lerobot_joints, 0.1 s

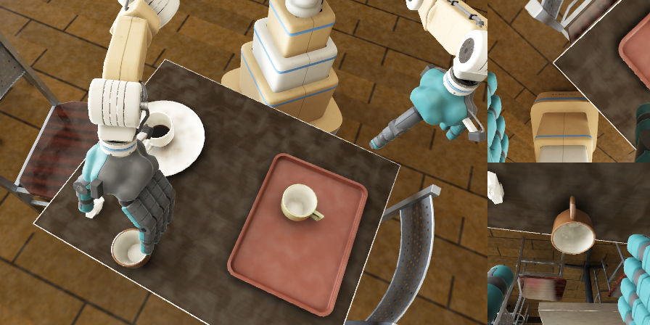R joints 36 63 60 -136 83 113, 602 -733 940, 34 -28 -90, 65 76 0, 134, tips 0 -81 180, 43 78 184, 14 78 184, -14 78 184, -43 78 184. L joints 70 -10 53 7 -116 118, 628 -37 929, -2 0 -100, 0 -100 0, 156, tips 0 97 180, 43 -93 183, 14 -93 183, -14 -93 183, -43 -93 183. Torso joints 464. Camera 880 -610 1656, -38 19 -90, 36 93 5
{"right_j1.pos": 36.0, "right_j2.pos": 63.2, "right_j3.pos": 60.1, "right_j4.pos": -136.0, "right_j5.pos": 82.6, "right_j6.pos": 112.8, "right_grip.pos": 85, "right_thumb_x.pos": 0.0, "right_thumb_y.pos": -81.1, "right_thumb_z.pos": 180.4, "right_index_x.pos": 42.7, "right_index_y.pos": 78.3, "right_index_z.pos": 183.7, "right_middle_x.pos": 14.2, "right_middle_y.pos": 78.3, "right_middle_z.pos": 183.7, "right_ring_x.pos": -14.2, "right_ring_y.pos": 78.2, "right_ring_z.pos": 183.7, "right_little_x.pos": -42.7, "right_little_y.pos": 78.2, "right_little_z.pos": 183.7, "left_j1.pos": 69.6, "left_j2.pos": -9.6, "left_j3.pos": 53.3, "left_j4.pos": 7.0, "left_j5.pos": -116.3, "left_j6.pos": 118.5, "left_grip.pos": 100, "left_thumb_x.pos": 0.0, "left_thumb_y.pos": 96.6, "left_thumb_z.pos": 180.2, "left_index_x.pos": 42.7, "left_index_y.pos": -93.4, "left_index_z.pos": 183.4, "left_middle_x.pos": 14.2, "left_middle_y.pos": -93.4, "left_middle_z.pos": 183.4, "left_ring_x.pos": -14.2, "left_ring_y.pos": -93.4, "left_ring_z.pos": 183.4, "left_little_x.pos": -42.7, "left_little_y.pos": -93.4, "left_little_z.pos": 183.4, "t1.pos": 463.9}

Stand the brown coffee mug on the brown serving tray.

{"right_j1.pos": 36.2, "right_j2.pos": 64.0, "right_j3.pos": 60.8, "right_j4.pos": -135.2, "right_j5.pos": 83.1, "right_j6.pos": 113.2, "right_grip.pos": 86, "right_thumb_x.pos": 0.0, "right_thumb_y.pos": -81.7, "right_thumb_z.pos": 180.3, "right_index_x.pos": 42.7, "right_index_y.pos": 78.3, "right_index_z.pos": 183.6, "right_middle_x.pos": 14.2, "right_middle_y.pos": 78.3, "right_middle_z.pos": 183.6, "right_ring_x.pos": -14.2, "right_ring_y.pos": 78.3, "right_ring_z.pos": 183.6, "right_little_x.pos": -42.7, "right_little_y.pos": 78.3, "right_little_z.pos": 183.6, "left_j1.pos": 70.5, "left_j2.pos": -9.4, "left_j3.pos": 53.1, "left_j4.pos": 7.4, "left_j5.pos": -117.1, "left_j6.pos": 118.8, "left_grip.pos": 100, "left_thumb_x.pos": 0.0, "left_thumb_y.pos": 96.6, "left_thumb_z.pos": 180.2, "left_index_x.pos": 42.7, "left_index_y.pos": -93.4, "left_index_z.pos": 183.4, "left_middle_x.pos": 14.2, "left_middle_y.pos": -93.4, "left_middle_z.pos": 183.4, "left_ring_x.pos": -14.2, "left_ring_y.pos": -93.4, "left_ring_z.pos": 183.4, "left_little_x.pos": -42.7, "left_little_y.pos": -93.4, "left_little_z.pos": 183.4, "t1.pos": 439.3}
